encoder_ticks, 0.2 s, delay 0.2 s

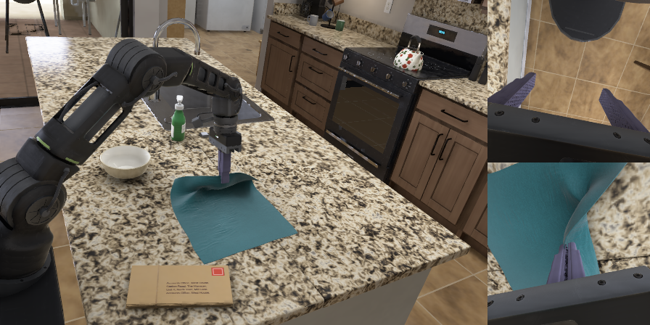R joints 65 22 2 76 -20 69 32, 233 -701 74, -17 -1 -99, 99 2 -17, 2. L joints -64 24 -24 97 -6 74 43, 387 -59 214, 0 0 -100, 0 100 0, 110. Torso joints 579. Camera -646 -221 697, 74 -46 -49, -46 -88 13
2790,2300,2074,2908,1820,2837,2414,2,1323,2317,1778,3156,1980,2892,2537,110,579

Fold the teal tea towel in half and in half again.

2854,2241,2048,2978,1846,2801,2328,0,1323,2317,1778,3156,1980,2891,2537,110,579
